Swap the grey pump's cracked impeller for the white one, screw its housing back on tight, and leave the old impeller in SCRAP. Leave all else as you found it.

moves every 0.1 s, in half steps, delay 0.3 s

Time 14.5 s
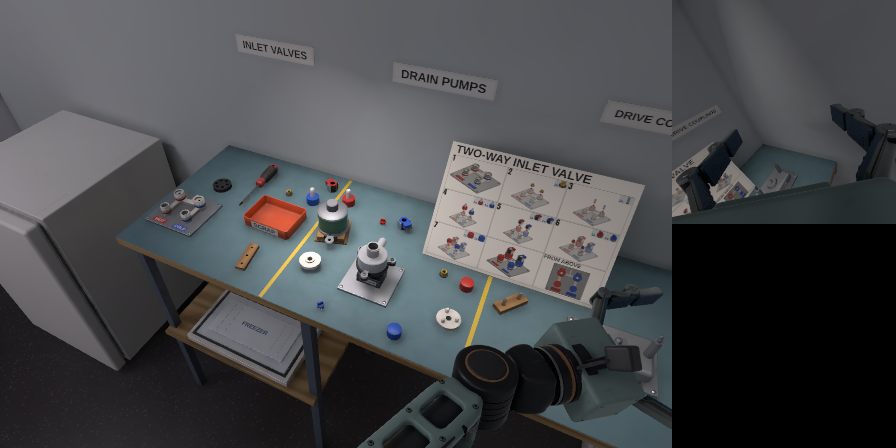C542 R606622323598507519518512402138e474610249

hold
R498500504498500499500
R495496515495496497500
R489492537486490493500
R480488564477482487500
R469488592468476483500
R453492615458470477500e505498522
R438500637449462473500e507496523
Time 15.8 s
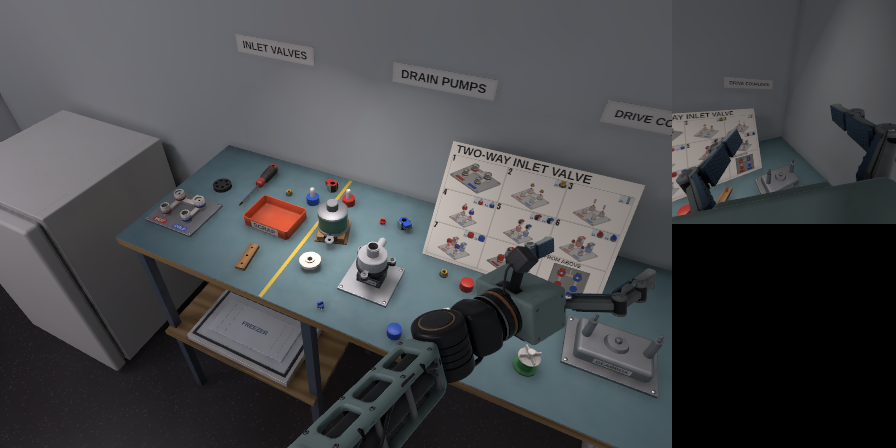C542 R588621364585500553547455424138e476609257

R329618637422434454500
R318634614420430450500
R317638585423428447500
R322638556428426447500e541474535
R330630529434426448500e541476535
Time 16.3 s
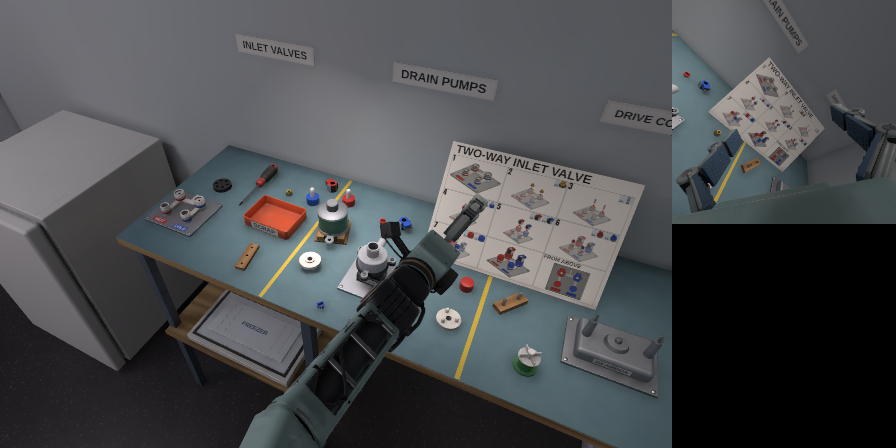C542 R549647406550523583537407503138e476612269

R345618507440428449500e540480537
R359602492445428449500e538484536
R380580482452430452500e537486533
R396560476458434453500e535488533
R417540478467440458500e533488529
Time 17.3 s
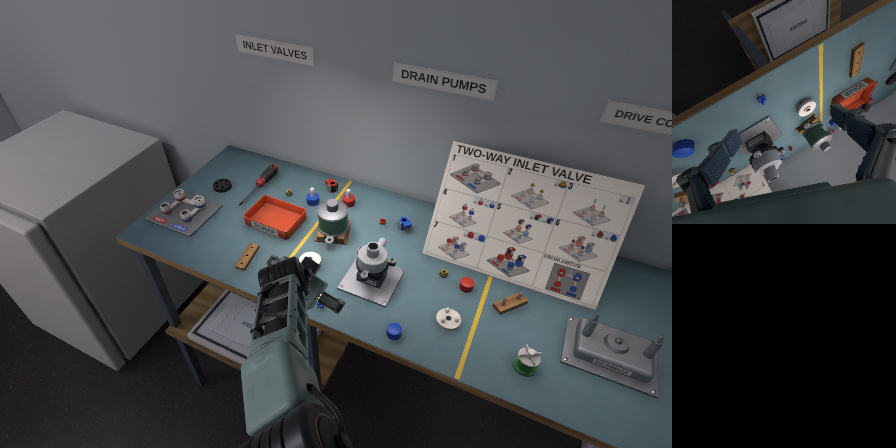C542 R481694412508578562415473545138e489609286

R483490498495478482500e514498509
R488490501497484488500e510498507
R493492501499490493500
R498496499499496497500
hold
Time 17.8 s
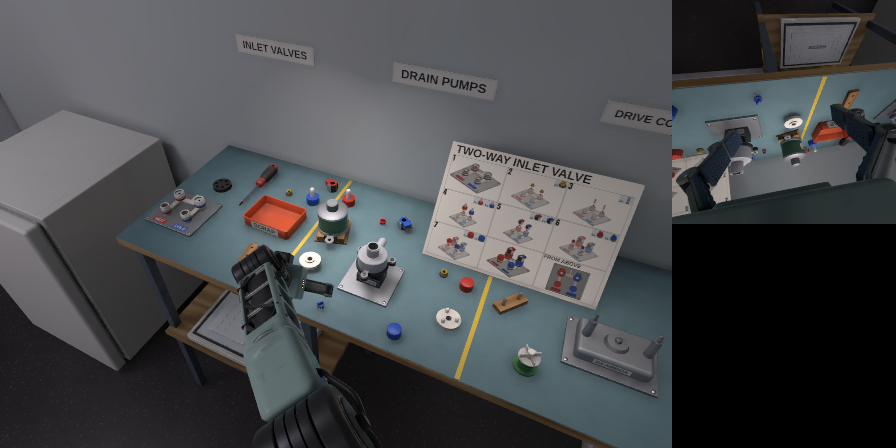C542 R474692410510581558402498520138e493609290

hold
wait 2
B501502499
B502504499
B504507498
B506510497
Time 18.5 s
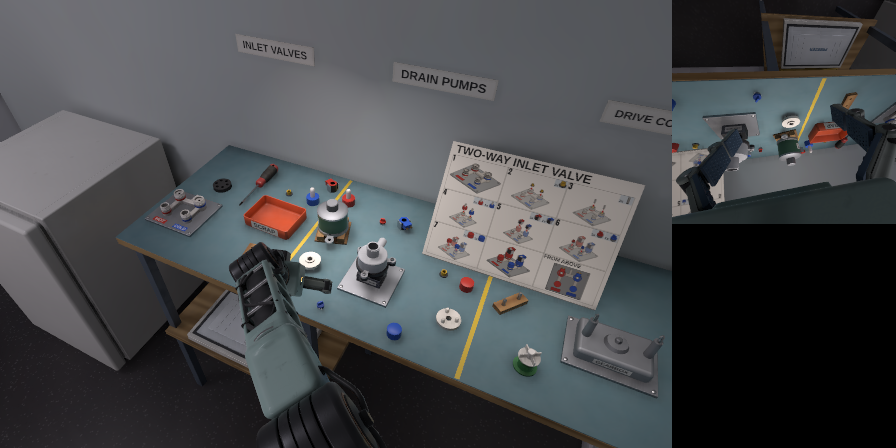C542 R473691410510581558401500517138e494608290

B507513495
B508516494
B510518494
B511520494
B513523493
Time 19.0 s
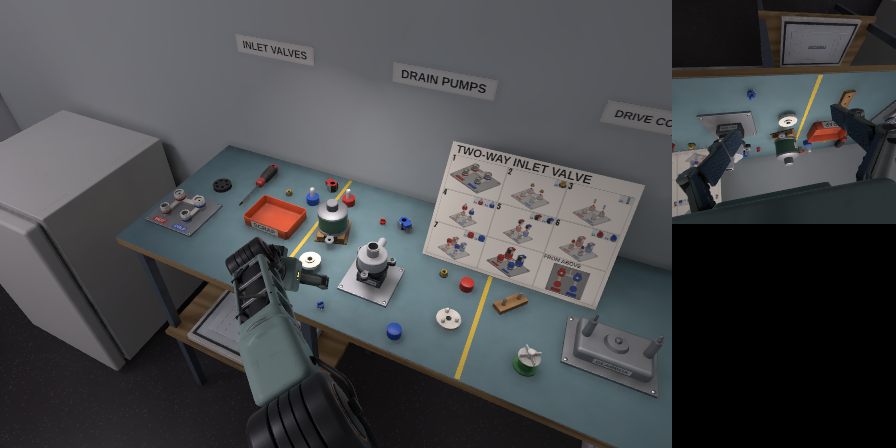C542 R471691414511581558402500518138e491608294

B514525492
B515527491
B516528490
B517530489
B518532489
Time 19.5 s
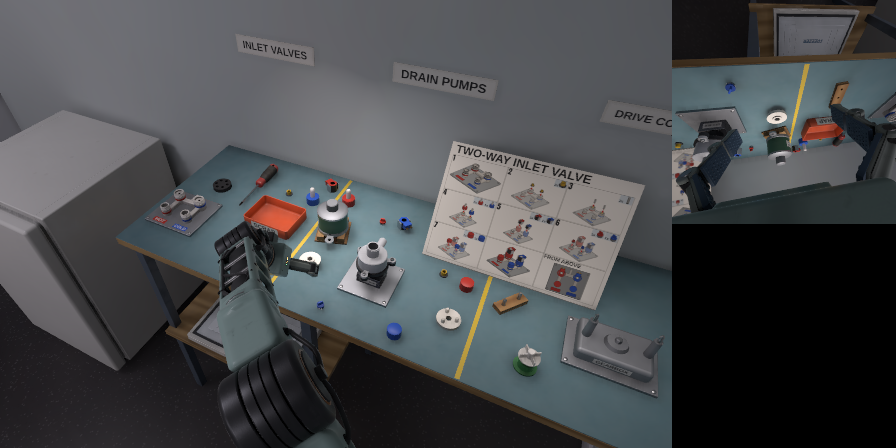C542 R466691424512581557402500521138e482608304

B519535489
B519536488
B520537487
B521537487
B522538488
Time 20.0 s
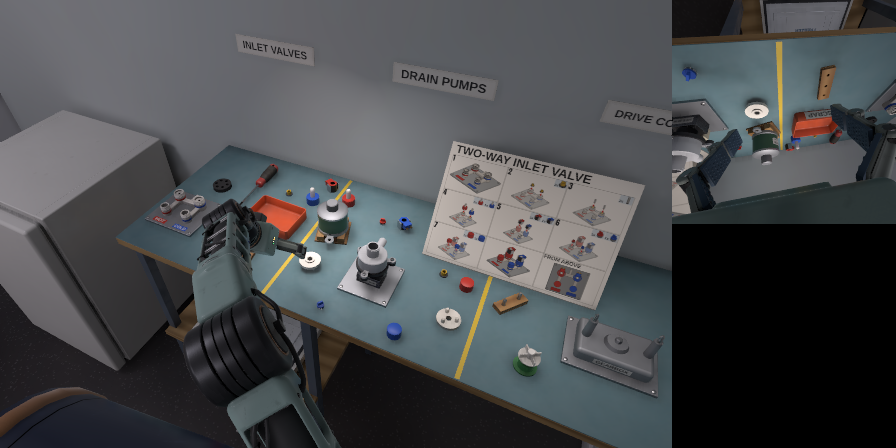C542 R458691439514581557403500525138e470608318

B522539487
B522540487
R500500500 B522540486
B522539487
B523540486
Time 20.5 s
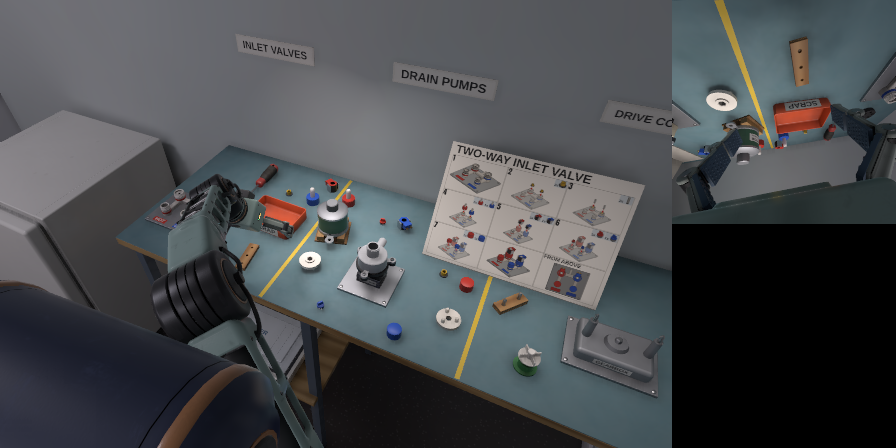C542 R450691458517581556404500529138e456608336

B522540487
B522540487
B521538487
B521537487
B520536488
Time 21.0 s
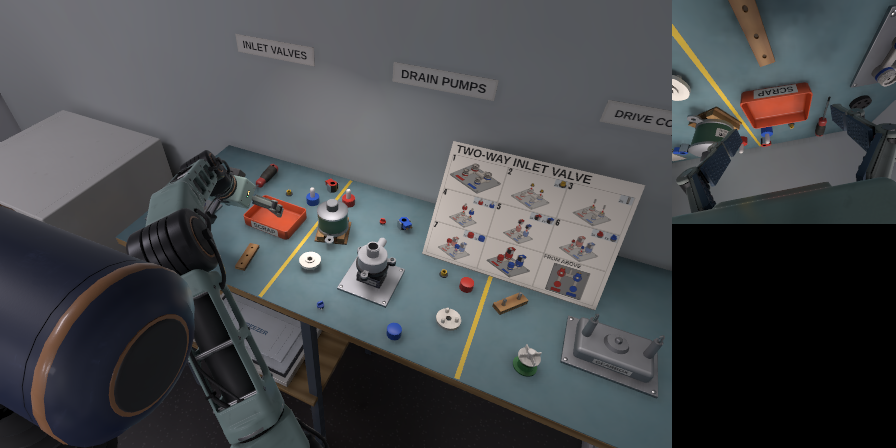C542 R443691478520581555406500534138e442609357

B520536488
B519534489
B518532489
B517530490
B516529490
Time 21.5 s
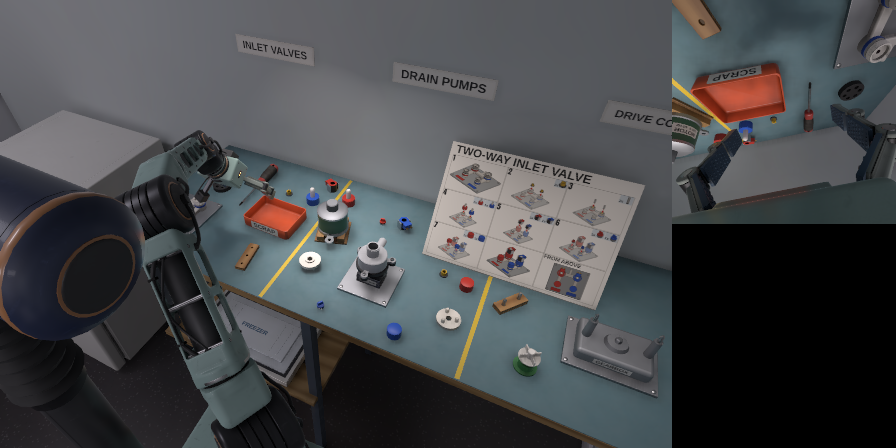C542 R436691497523581554408500539138e430609376

B514527491
B513524492
B512522493
B511520493
B510517494
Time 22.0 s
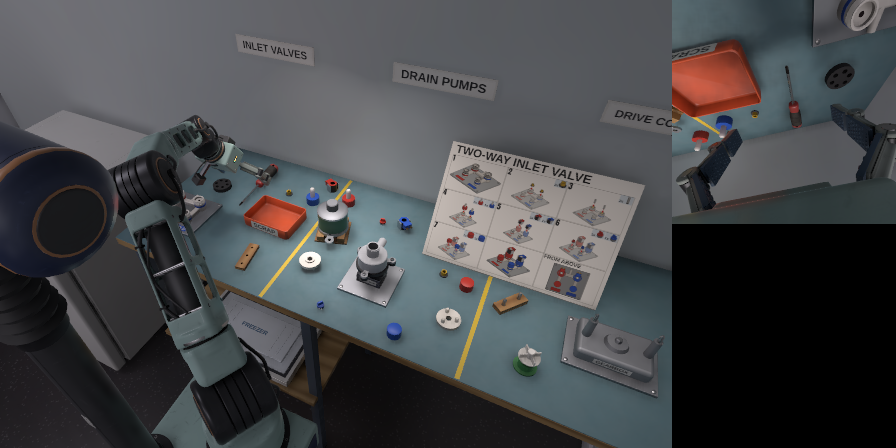C542 R432691513525581553409500542138e421609392

B508514495
B507512496
B505510497
B504507498
B502504499
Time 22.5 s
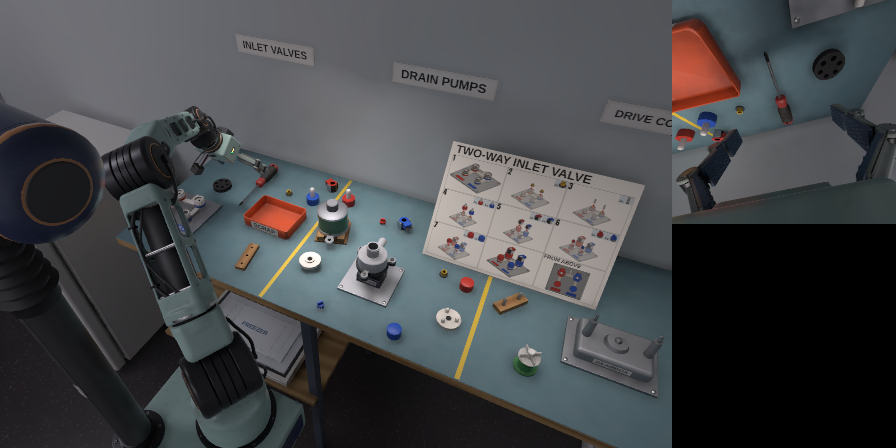C542 R430691523526581553410500544138e416609402

hold
hold
R513508515500500500460
R527516531500500500460
R533522538500500500460
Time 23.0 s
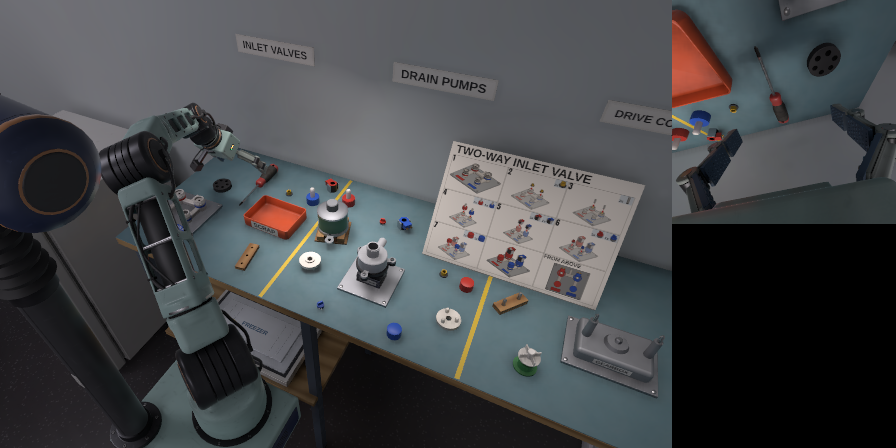C542 R429691526526581552411500545138e414609405

R531520537501500498460
R527524535501500498460
R525530532502500501460
R519534525502500501460
R514538518
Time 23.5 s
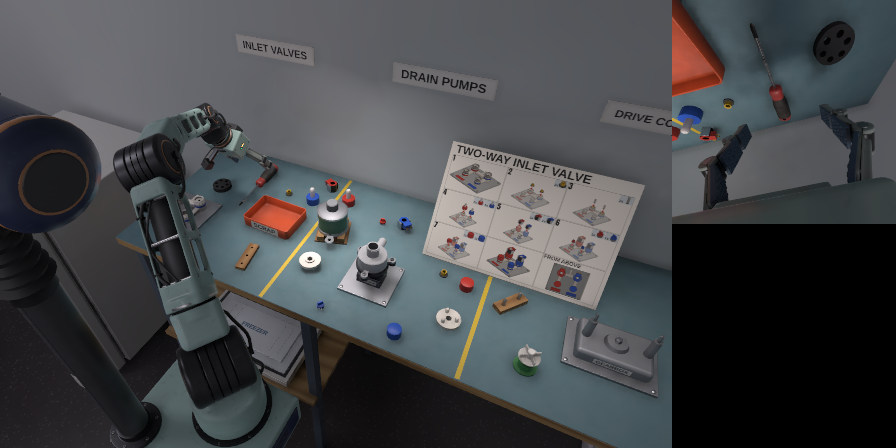C542 R435695533527581552411501545107e417614412

R506542512
R505542509
R504542506
R504538506
R501524503
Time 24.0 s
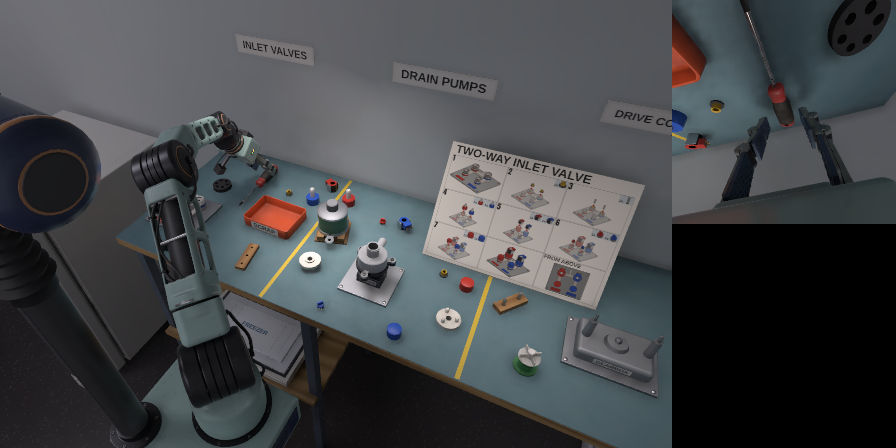C542 R439704539527581553411501545052e419621418

hold
hold
R500500500500500500460
R500500500500500500460
R500500500500500500460
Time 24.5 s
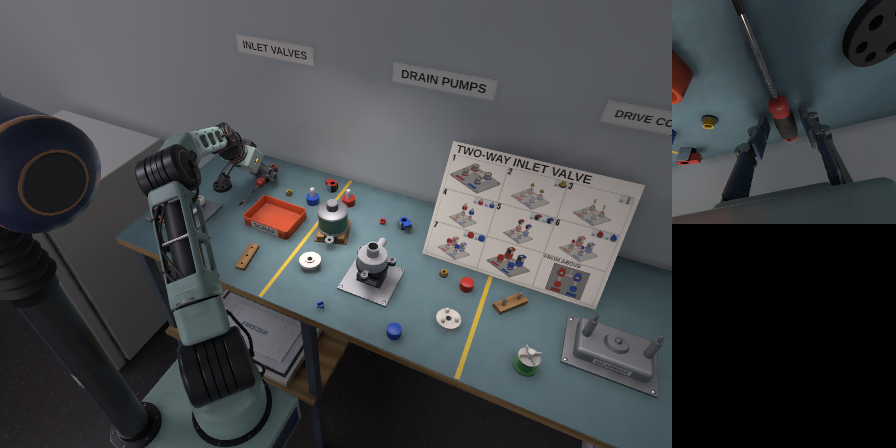C542 R440712540527581553411501545052e419625421

R500500500500500500460
R500500500500500500467
hold
hold
hold
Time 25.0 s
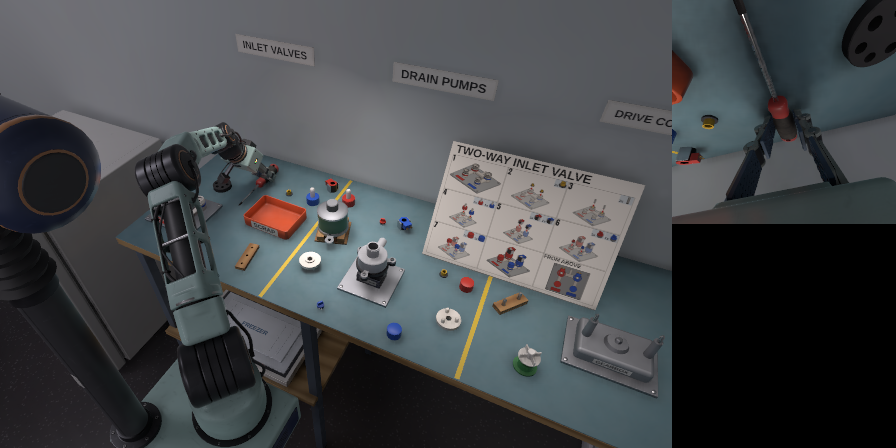C542 R440712540527580553411501545033e419625421

R500468500
R501436498
R502414481500492500500
R509424458500480500500
R517448424500462500500
R519480396497450501500
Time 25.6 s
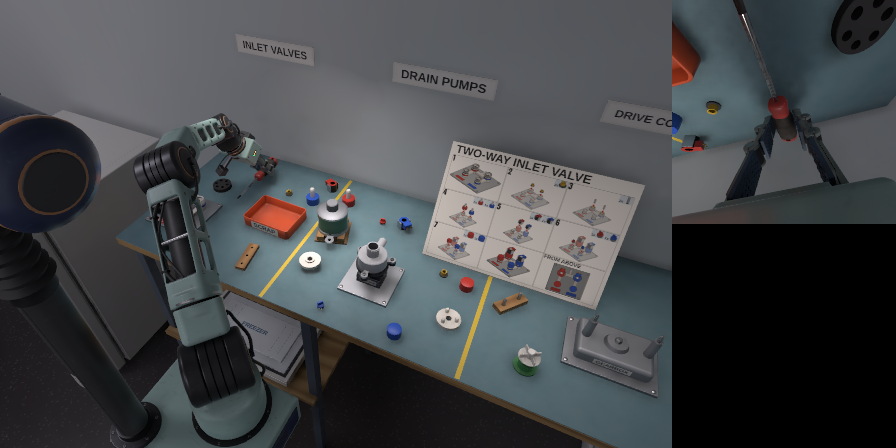C542 R440703540527580553410501544033e419622419

R520496385497444501500
R517498386497444501500e611430418
R516498392497448501500e601450424
R517498400497450501500e589464430
R517498404497452501500e572474435
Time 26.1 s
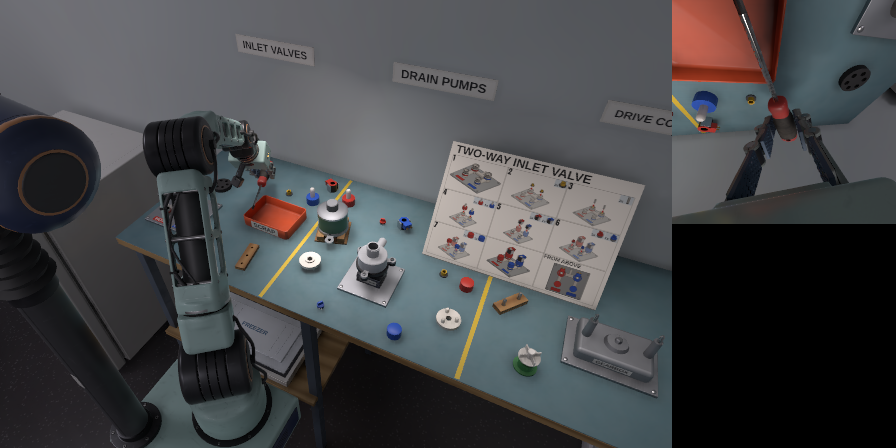C542 R445694516504580560400501506033e437597400

R517500404499452502500e556480438
R517500404499452502500e543484443
R518498393499446502500e531486444
R521498383499442502500
R521498379499440502500
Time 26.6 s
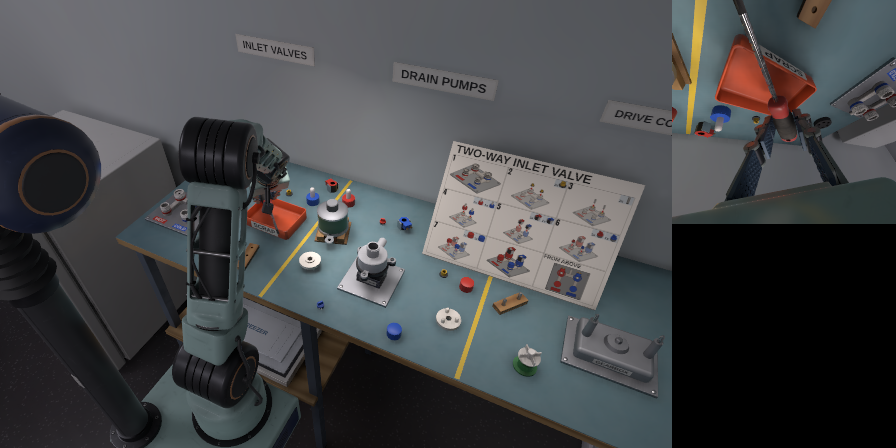C542 R449694488479581555408502462033e458587380

R521498379497440501500
R522498375497440501500
R523500378497440501500
R523512389497446501500
R519528405497454501500
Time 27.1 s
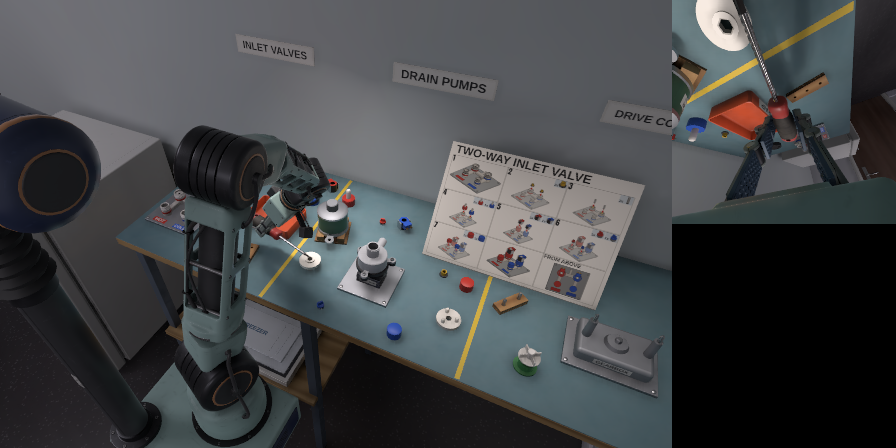C542 R454694456454581537440502420033e462584367

R511546441496470503500
R506556478
R504544497498496499500
hold
hold
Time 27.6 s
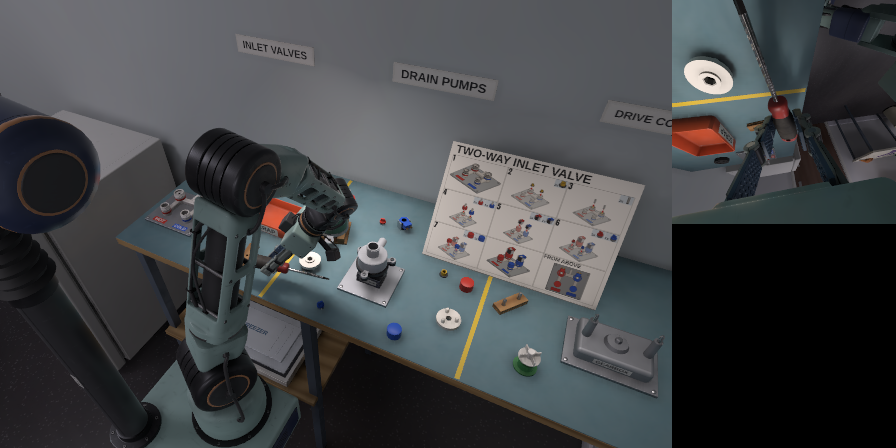C542 R458701433443581515475500403033e466584365

hold
R500500500
hold
R500506500
R500524500
R500536500
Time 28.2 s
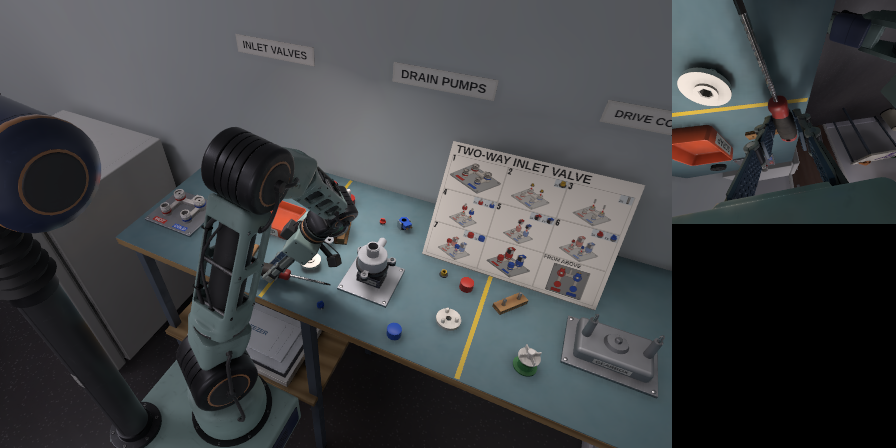C542 R458705433444581515475500403033e470586368

R500534500
R500522500500500500519
hold
R502502501
hold
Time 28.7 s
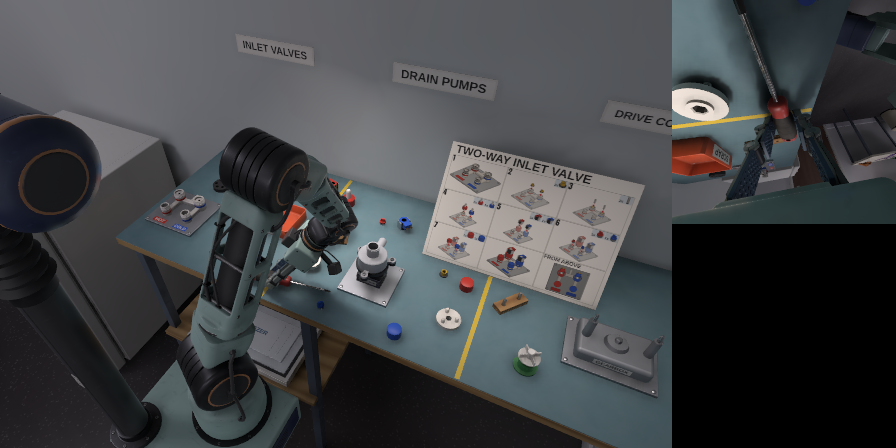C542 R458712433443581515475500403033e474588371

hold
hold
R500472500499500497500
R497448501498500490500
R491454500493500472500
R488478501488500456500
